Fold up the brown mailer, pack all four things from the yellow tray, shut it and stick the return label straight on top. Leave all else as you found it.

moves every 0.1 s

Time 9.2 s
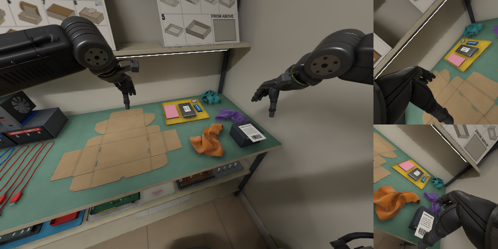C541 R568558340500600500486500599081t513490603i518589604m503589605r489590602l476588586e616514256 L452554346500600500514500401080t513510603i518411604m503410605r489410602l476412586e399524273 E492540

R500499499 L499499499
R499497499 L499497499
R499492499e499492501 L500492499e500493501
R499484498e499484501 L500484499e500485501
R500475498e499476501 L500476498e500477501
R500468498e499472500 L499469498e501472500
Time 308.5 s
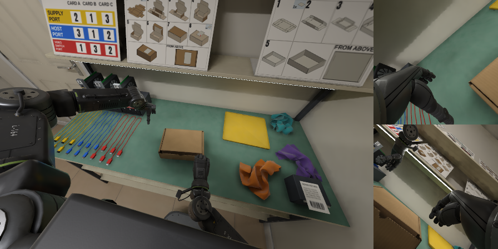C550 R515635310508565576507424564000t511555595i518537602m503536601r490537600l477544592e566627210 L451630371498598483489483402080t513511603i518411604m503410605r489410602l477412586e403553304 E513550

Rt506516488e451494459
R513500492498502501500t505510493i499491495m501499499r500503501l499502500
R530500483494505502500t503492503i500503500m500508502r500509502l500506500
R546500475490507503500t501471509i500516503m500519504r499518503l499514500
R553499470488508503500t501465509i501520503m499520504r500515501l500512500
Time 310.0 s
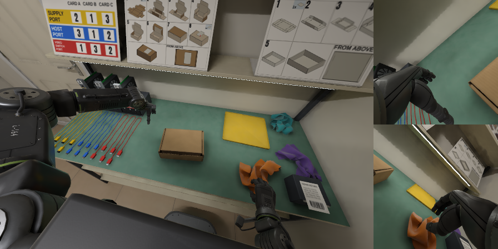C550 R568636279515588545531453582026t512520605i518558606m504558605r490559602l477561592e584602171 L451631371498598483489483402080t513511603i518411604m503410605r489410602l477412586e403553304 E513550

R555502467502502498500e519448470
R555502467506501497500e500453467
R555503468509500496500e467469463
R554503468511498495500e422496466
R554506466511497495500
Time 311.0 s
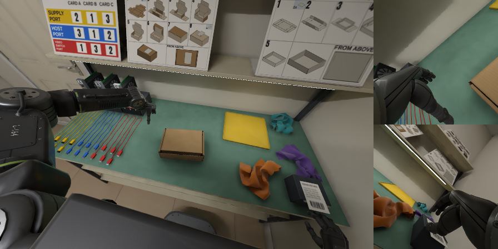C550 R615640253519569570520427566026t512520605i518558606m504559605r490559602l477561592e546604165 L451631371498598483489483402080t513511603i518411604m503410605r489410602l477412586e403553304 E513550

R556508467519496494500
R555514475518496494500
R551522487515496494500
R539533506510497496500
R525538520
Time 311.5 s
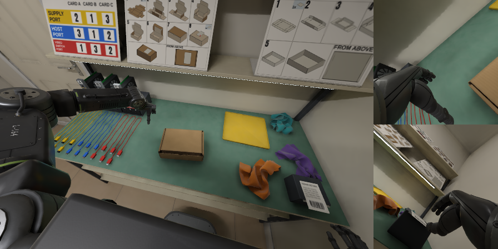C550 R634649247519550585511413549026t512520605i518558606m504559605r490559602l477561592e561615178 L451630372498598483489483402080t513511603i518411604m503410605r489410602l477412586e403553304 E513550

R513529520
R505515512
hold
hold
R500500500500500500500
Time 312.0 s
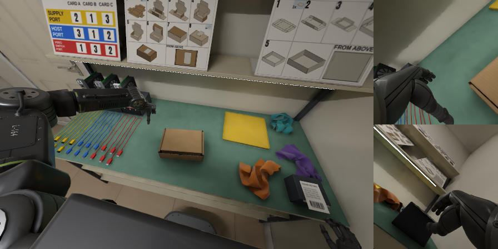C550 R636654251519550585510413548026t512520605i518558606m504559605r490559602l477561592e566618184 L451630371498598483489483402080t513511603i518411604m503410605r489410602l477412586e403553304 E513550

hold
hold
hold
hold
R502499506
R503499514
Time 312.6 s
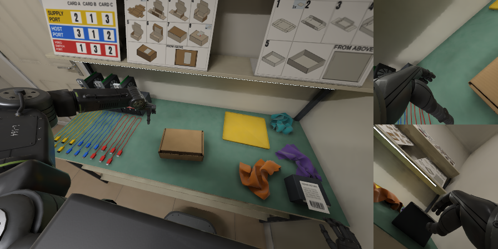C550 R636654252519550585510413548026t512520605i518558606m504559605r490559602l477561592e567618185 L451630371498598483489483402080t513511603i518411604m503410605r489410602l477412586e403553304 E513550

R504499519500500499500
R504500519
R504500517
R504499515
R503499514
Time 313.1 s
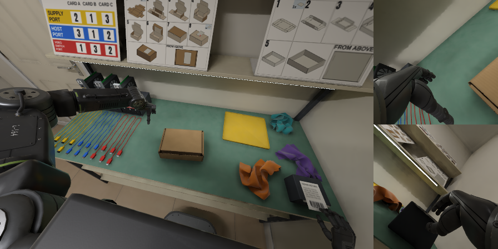C550 R638654259519549585510413548026t512520605i518558606m504559605r490559602l477561592e569620188 L451630371498598483489483402080t513511603i518411604m503410605r489410602l477412586e403553304 E513550

R503499513
hold
R501500504
hold
hold
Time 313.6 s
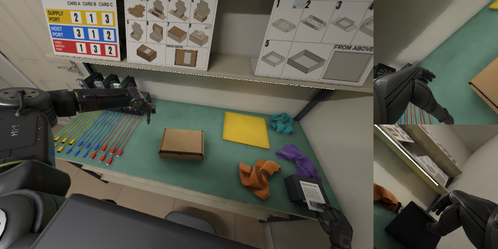C550 R639654263520549585510413549026t512520605i518558606m504559605r490559602l477561592e570620190 L451630371498598483489483402080t513511603i518411604m503410605r489410602l477412586e403553304 E513550

hold
Rt500507500i500494500m500495500r500495500l500495500
hold
Rt500507500i500494500m500495500r500495500l500495500
Rt500506500i500493500m500495500r500495500l500494500
Rt500505500i500494500m500495500r500495500l500494500
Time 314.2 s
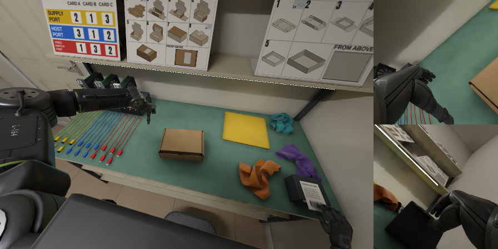C550 R639654263520549585510413549009t512529605i518550606m504552605r489552602l477553592e570620190 L451630371498598483489483402080t513511603i518411604m503410605r489410602l477412586e403553304 E513550

Rt500505500i500493500m500495500r500495500l500494500
Rt500505500i500493500m500495500r500495500l500494500
Rt500506500m500495500r500495500l500494500
Rt500501500i500498499m500495500r500495500l500495500
Rt501506498i500495498m500499499r500493500l500494500
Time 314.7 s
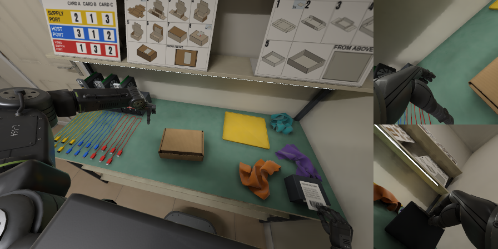C550 R639654263520549585510413548002t512531606i518545606m504545606r489545602l477545592e570620190 L451630371498598483489483402080t513511603i518411604m503410605r489410602l477412586e403553304 E513550

R500500500t501512495i499492497m500499498r500493500l500495500
Rt502518493i499490497m500498498
Rt502519492m500497498r501496498
Rt502518493r501495498
R500500499t502516494i499489496m500498499r501494497
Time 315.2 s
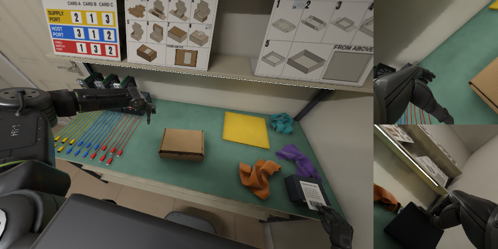C550 R639654264520549585509413548000t512534604i518544606m504545604r489543603l477540592e570620190 L451630371498598483489483402080t513511603i518411604m503410605r489410602l477412586e403553304 E513550

R500493499r501494497
R499484498e494498493
R498475496
R498467493
R497461490m500498499r501499500
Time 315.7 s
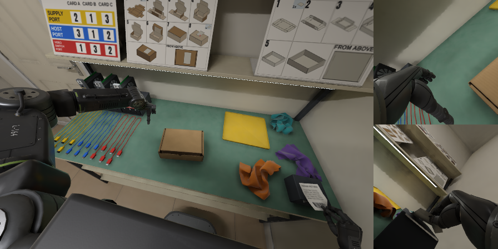C550 R638645262520550584510413549000t512535604i519542605m503546605r490537601l477540592e568619186 L451630371498598483489483402080t513511603i518411604m503410605r489410602l477412586e403553304 E513550

R497457489
R497455488i498492497m500495498
R497453488
R497453488
R496456489
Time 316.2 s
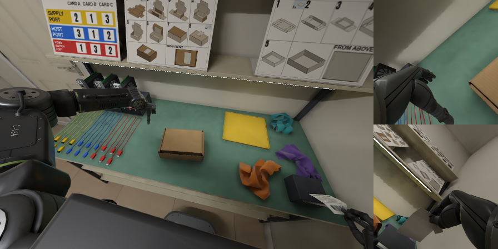C550 R637627258520550584510414549000t512535604i518542605m503545605r490538601l477540592e566612175 L451631371498598483489483402080t513511603i518411604m503410605r489410602l477412586e403553304 E513550

R497468491
hold
hold
hold
hold
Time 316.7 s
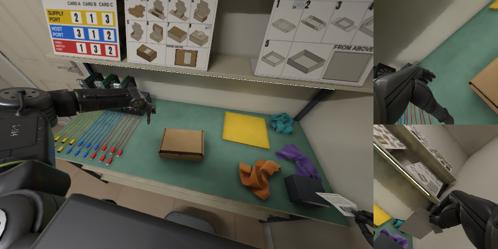C550 R637621256520550585510413549000t512535604i518542605m503545605r490538601l477540592e565609171 L451631371498598483489483402080t513511603i518411604m503410605r489410602l477412586e403553304 E513550

hold
R486498513498497500500e498500500 L501499497500505500500t500495501i500503501m500506500r500506500l500502502
R472497528496495500500e499498497 L502499495501509500500t500489501i500509501m500511500r500511500l500507504
R460495539494493500500t504514495m501495497e502495495 L502500494501513500500i500509501m500512500r500511500l500508504
R456495542493492500500e508492493 L502500494500514499500t500489500i500509501m500512500r500511500l500509504
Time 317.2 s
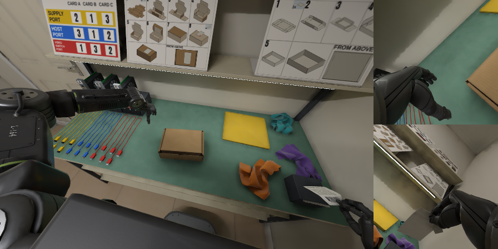C550 R628620265515554583507416553000t512535604i518542605m503545604r490538601l477540592e565609171 L452631370496599484479483404067t513500604i518420605m504422605r489421602l477419590e402553304 E513550

R455494542493491500500e515490493 L502500493500515499500t500488500i500511500m500512500r500511500l500510503
R455494543493491501500e523489494 L503500493500515499500t500487500i500513500m500512500r500511500l500510502
R455494543493491501500 L503500493501515500500t500487500i500511500m500512500r500512500l500512501
R455495543493491501500 L503500493501515500500t500488500i500512500m500512500r500512500l500512500
R455495543493491500500 L503500493500514500500t500490500i500512500m500505500r500511500l500511500
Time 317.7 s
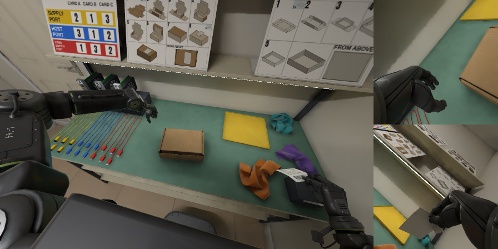C550 R609618284505562578501422562000t512535604i518542605m504545604r490538601l477540592e575604169 L453631368493599485459484410031t513482605i518437605m504440606r489439602l477437592e401554302 E513550

R454495543493491500500 L503499493500514499500t500498500i500505500m500505500r500506500l500503500
R453495543494491500500 L503499493500514499500t500497500i500505500m500503500r500503500l500503500
R452495542495492501500 L503500493500515499500t500497499m500502499
R451496540495493501500 L503500493500515500500t501483495i500510497m500505498
R450497538496494500500 L502500494500515500500t500498500i500502500m500501500
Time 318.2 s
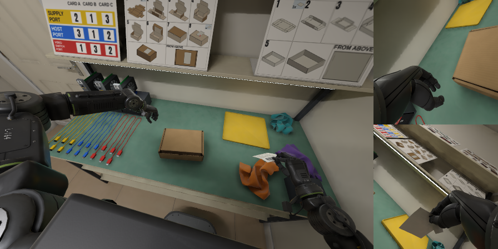C550 R591617301496567574495426567000t512535604i518542605m504545604r490538601l477540592e606591181 L454631366491599487442484420017t513475603i518446605m504444605r489443602l476442592e399554301 E513550

R451499535496495499500 L502500493500515500500t501488497i500507498m500504499
R451499533 L502500493501515499500t499507502i500496501m500499501
R450500531498498499500 L502500493501514499500
R447500530500498500500 L503499493500514499500
R444501529501499500500 L503499493500514500500
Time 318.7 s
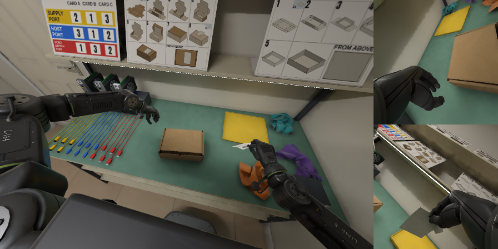C550 R568617316494569572492428569000t512535604i518542605m504545604r490538601l477540592e616595205 L455631363489599490425485435018t512476604i518445605m504445605r489444602l476442592e399555300 E513550

R442501528502500500500e469546545 L503500493500515500500
R441501527504501500500e460547542 L503500493500515500500
R440502525505502501500e451546537 L502500493500515499500
R439503523506503501500e442544532 L502500493500515499500
R439503521507504501500e436540527 L502500492500514499500
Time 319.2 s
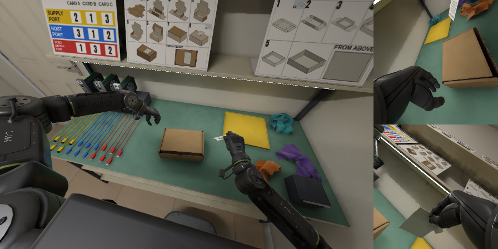C550 R546618326495566575494425565000t512535605i518542605m504545604r490538601l477540592e599614220 L456631361487599492414485451019t512477604i518445605m504445605r489444602l476442592e399556300 E513550

R438503520508505500500e432535524 L503499493501514500500
R439504520508505500500e430529522 L503499493501514500500
R439504520508505500500e430522521 L503500493500515500500
R439504520508505501500t505515494i498493497m500494497e432515522 L504500493500515500500
R439504520508506501500e435509523 L504500493500515500500
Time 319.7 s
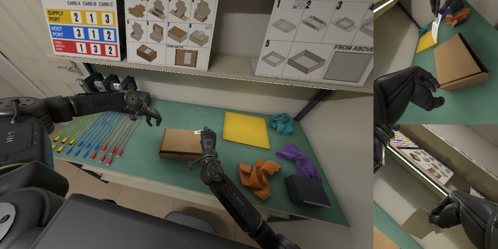C550 R519620337502556583500417556000t512535605i518542605m504544604r490538601l477540592e571626230 L457632358486599496405486472019t512477604i518445605m504445605r489444602l476442592e399558300 E513550

R439504519508506501500e438503526 L504499493500515500500
R439504519508506501500e443497531 L504499492500515499500
R442504518508505501500e455491538 L504499493500514499500
R458502513e471490532 L503500494500510500500
R478500506503501500500 L502500497500505500500
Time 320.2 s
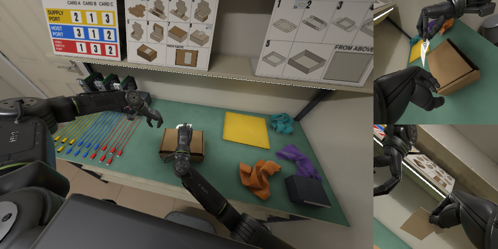C550 R497621344508547588504412547000t512534605i517542605m504544604r490538601l477540592e550625242 L459632356487599499401486491019t512477604i518445605m504445605r489444602l476442592e401558301 E513550

hold
Rt504515494i500494498m500496498
hold
hold
R500509499e505499506 L500499499
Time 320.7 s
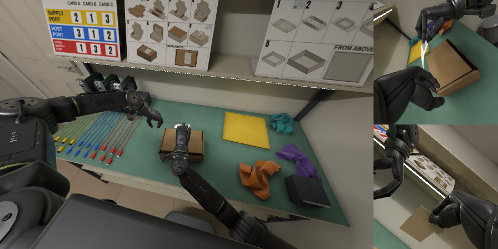C550 R496621345508547588504412547000t513535604i517543606m503544604r490538601l477540592e548624244 L459632356487599499401487491019t512477604i518445605m504445605r489444602l476442592e401559301 E513550

R501518499e509497511
R502524498e512496514
R502526498e510495514
R502526496499499500500e506497509
R501525494497499500500e502499502
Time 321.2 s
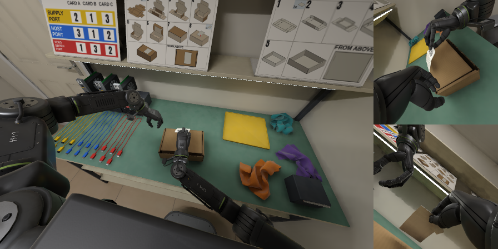C550 R496630344508547588504412546000t513535604i517543606m503544604r490538601l477540592e552623248 L459632356487599499401487491019t512477604i518445605m504445605r489444602l476442592e401559301 E513550

R500522489495500500500e500502495
R500520486493500500500
R500519485492500501500
R500519486492500501500
R500520487492500501500
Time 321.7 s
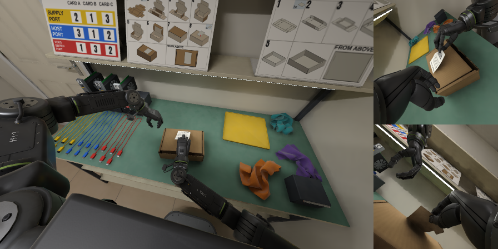C550 R496640339507555584505416554000t513535604i517543606m503544604r490538601l477540592e552624245 L459632356487599499401487491019t512477604i518445605m504445605r489444602l476442592e401559301 E513550

R500521488492500501500t502514494
R500522490492500501500
R500521492492500501500
R500514495
R501508497497500500500
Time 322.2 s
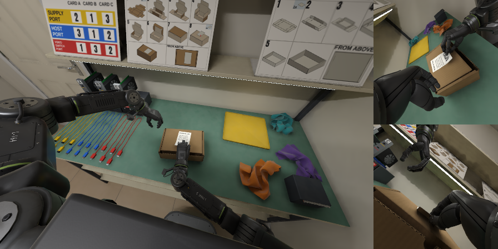C550 R496649336507563577505423563000t513534604i517543606m503543603r490540602l477540592e552625242 L459632356487599499401487491019t512477604i518445605m504445605r489444602l476442592e401559301 E513550

hold
Rr500496498
hold
hold
R501492501503500500500
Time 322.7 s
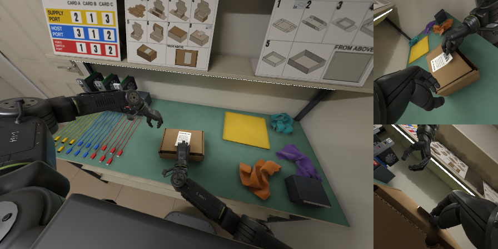C550 R496649336507564577505423564000t513534605i517543606m503542603r489540602l477540592e552625242 L459632356487599499401487491019t512477604i518445605m504445605r489444602l476442592e401559301 E513550

R501484503505500500500t501515494m500498499r502495498
R501477506508500500500
R501476508509500500500
R501476510509500499500r500501500
R501477511509500499500
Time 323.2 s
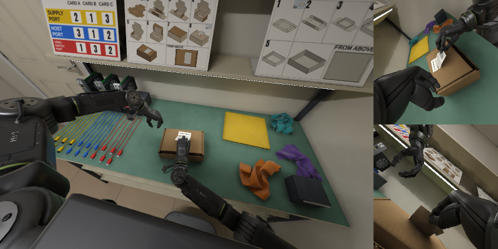C550 R496641339507556582505417556000t512534604i517543606m503543603r490536601l477540592e552625244 L459632356487599499401487491019t512477604i518445605m504445605r489444602l476442592e401559301 E513550

R501477511508500499500
R502477510507500500500
R502478509506500500500
R501479508505498500500
R500480505503496500500
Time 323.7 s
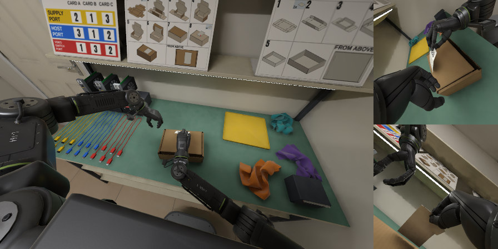C550 R496631344507548588503412548000t512535604i517543606m503544604r490538601l477540592e553623248 L459632356487599499401487491019t512477604i518445605m504445605r489444602l476442592e401559301 E513550

R500482502502494500500
R500487500501494500500
hold
hold
hold
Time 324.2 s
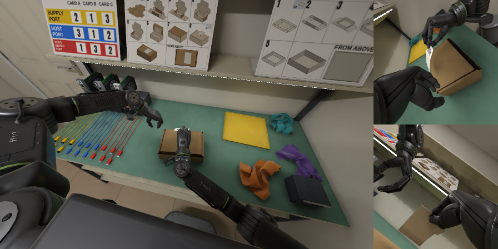C550 R495627344501547588500412547000t512535604i517543606m503544604r490538601l477540592e555623249 L459632356487599499401487491019t512477604i518445605m504445605r489444602l476442592e401559301 E513550

hold
R500507496500501500500
R499515494
R499521491499502501500
R499521488497501501500t500513495m501496498
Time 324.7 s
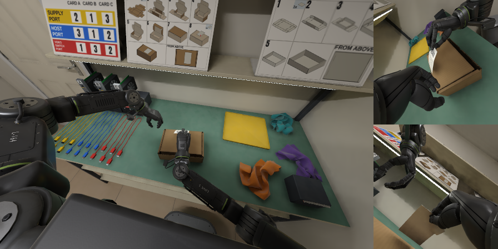C550 R495632343503547588501412547000t512535604i517543606m503544604r490538601l477540592e555623248 L459632356487599499401487491019t512477604i518445605m504445605r489444602l476442592e401559301 E513550

R499520486495501500500
R500518485493500500500
R500518485492500500500
R501519486492500500500
R501519488492500500500
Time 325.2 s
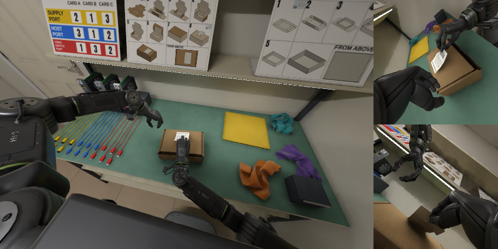C550 R495641337503556583502417556000t512535604i517543606m504544604r490538601l477540592e554625243 L459632356487599499401487491019t512477604i518445605m504445605r489444602l476442592e401559301 E513550

R501520489492500500500e500501495
R500521491492500500500e500501497
R500520493493500501500
R500515495495500501500
hold
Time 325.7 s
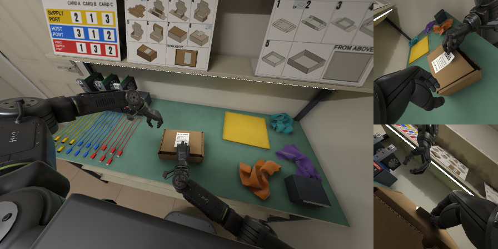C550 R495649334502563577502423563000t512534604i517543606m504543603r489541602l477540592e554626241 L458632356487599499401487491019t512477604i518445605m504445605r489444602l476442592e401559302 E513550

Rr501496498
hold
hold
Ri500494498m500498499
L511502498
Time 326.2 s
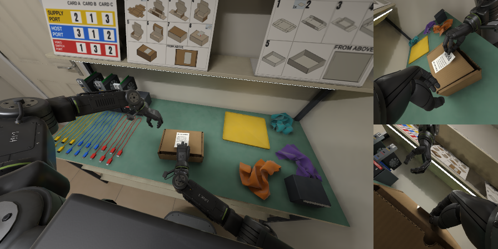C550 R495649334502564577502423564000t512534604i518543606m504543603r490541602l477540592e554626241 L459632356487599499401487491019t512477604i518445605m504445605r489444602l476442592e401559301 E513550

L529507497
L546512495e525504520
Rr501495497 L556515494e531503523
L559516494
L560516494501501500500
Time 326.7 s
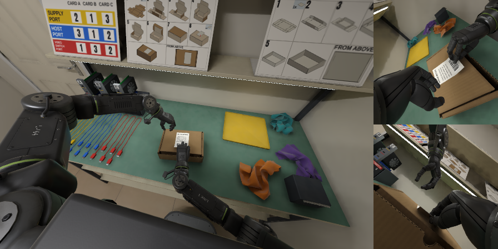C550 R495649334502564577502423564000t512534604i518543606m504543603r490541602l477540592e554626241 L478637355486599498401486491019t512477604i518445605m504445605r489444602l476442592e410560309 E513550

L555518494
L545520495
L532522495500500500500
L518522497
L508521498
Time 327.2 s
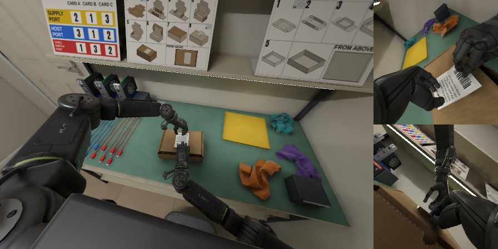C550 R494649334502564577502423564000t512534604i518543606m504543603r490541602l477540592e553626241 L493646353486599498401486492019t512477604i518445605m504445605r489444602l476442592e423565314 E513550

L502520499
L500515499
Rt501514495m500499500r501495497 L500509499
hold
Li500498501m500498501
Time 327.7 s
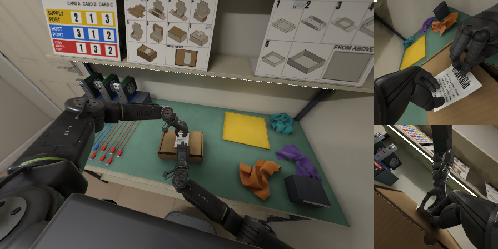C550 R494649334502564577502423564000t512534605i518543606m504543604r490541602l477540592e553626242 L493650353486599499401486492018t512477604i518446604m504446604r489444602l476442592e424569315 E513550

hold
L499503499
Li500497501m499497501
R501498499t501511496i499496498r500496498 Li500496501
R500496499t500504499i500499500m500499500r500499499 Li500496502m499496502
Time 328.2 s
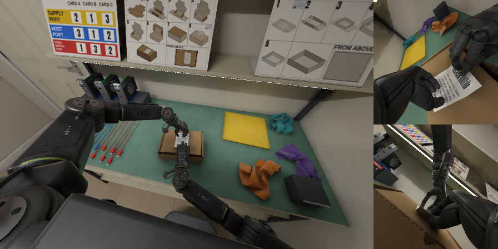C550 R494649334502564577502423564000t512534605i518542606m504543604r490541602l477540592e553625242 L493651353487599499401487492018t512477604i518446605m503446604r489444602l476442592e424569315 E513550

R500494500500501500500t500499500i500501500m500501500r500501500l500501500 Li500495502
Rt500499500i500502501m500502500l500502500
Rt500499500i500503501m500503500r500502500l500503500
Rt500499499i500504501m500503500r500503500l500503500 Li499494501m500496501
Rt500495499i500508500m500506500r500508500l499506500
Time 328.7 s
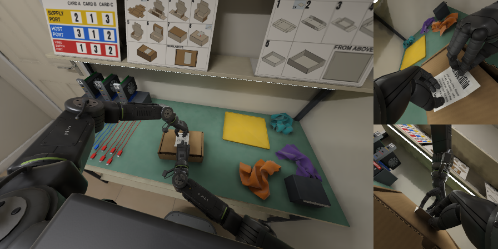C550 R495648335503564577503423564003t512530605i518544606m504546604r490544601l477543592e553625242 L493650353487599499401487492019t512477604i518446605m503445605r489444602l476442592e425569315 E513550

Rt501493499i500509499m500508501r500508500l500510500
Rt501494499i500509499m500506501r500508501l500510500 Li500493501
Rt501496499i500505500r500505501 Lm501496502
R500496496i500502500l500504500
R500492492 Li500493502
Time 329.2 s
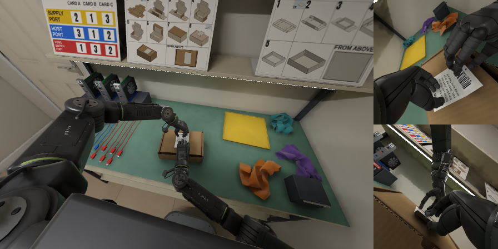C550 R495648335503564577503423564018t512523604i517553606m504553605r490553602l477554592e553625242 L493650353487599499401487492019t512477604i518446605m504445605r489444602l476442592e425569314 E513550

R500486485 Li500493502
R500480478t501501500 Li500493502
R504476473
R511472470t500505499m500500501 Li499492502m499495502
R524474471500501500500t500507498 Lm499496501
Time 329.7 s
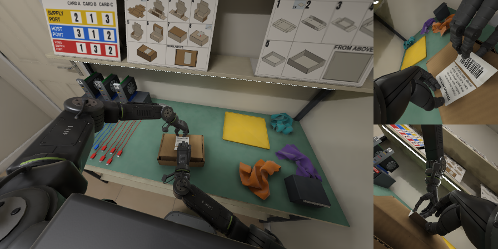C550 R496640326503564577503423564021t514519605i517553605m504553605r490553602l477555592e557627236 L494650353487599499401487492020t512477604i518446605m504442606r489444602l476442592e424569315 E513550

R541479475t498508498 Li499490502m499499500
R555484481500502500500t497508498e547497477 Lm500502499
R563488485500503500500t496505499e553493479 Li500491501m500503499
R565488486t497503500e553488480 Li500501499m500503499
R565489485501503500500t497501500e553484479 Li501506498
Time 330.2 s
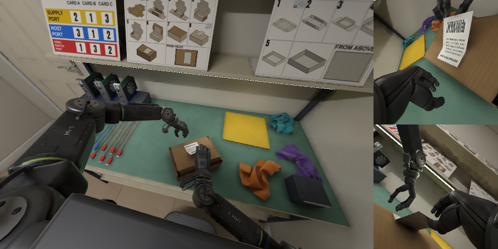C550 R519634318504565576505424565013t513528604i517553605m504553606r490553602l477555592e575625225 L493652353486599498401486492023t512477604i517439606m503444605r489444602l476442592e425569314 E513550

R564489484501503499500 Li501507499
R563489485501503499500t498500500
R552491488 Li500502500
R533493493t499500500
hold
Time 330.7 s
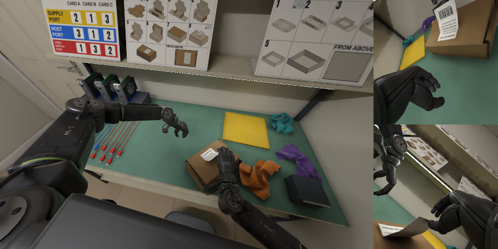C550 R539631314507564576506423564014t511527604i517553605m504553606r490553602l477555592e594617217 L493651353486599499401486492020t512477604i518445606m503444605r489444602l476442592e424569314 E513550

R504499498500501500500t501499501
hold
hold
hold
hold
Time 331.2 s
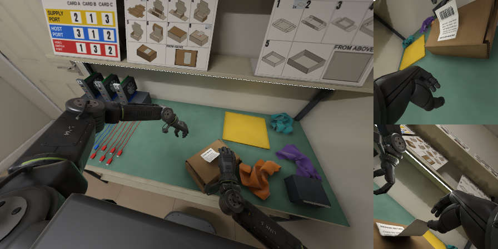C550 R540631314507564576506423564015t512526605i517553605m504553606r490553602l477555592e594617217 L493651353486599499401486492020t512477604i518445605m503444605r489444602l476442592e425569314 E513550

L500490497e498491501
L499481494
L498481485
L498488477
L498498474
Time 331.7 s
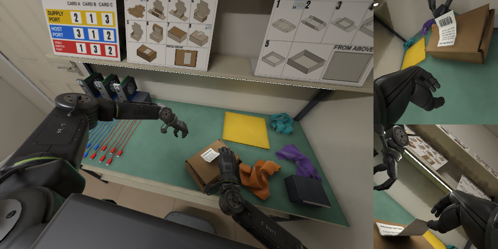C550 R540631314507564576506423564015t512526605i517553605m504553606r490553602l477555592e594617217 L492647350486599499401486492020t512477604i518445605m503444605r489444602l476442592e421565314 E513550

L499506477
L499512485
L499515491
L500511496
hold
